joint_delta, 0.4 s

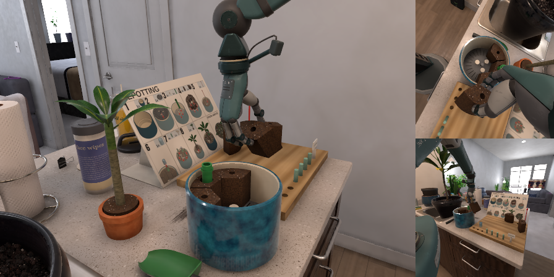R joints -47 37 85 61 -52, 422 364 1131, 7 -62 -78, -14 77 -63, 43, tips 15 17 124, 24 74 125, 7 75 125. Torso joints 790. Base. Camera -84 759 1358, 82 -45 -36, -49 -87 -3

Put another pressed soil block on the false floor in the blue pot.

R468420578399855485t501512498i499495499m500494499 B500500500
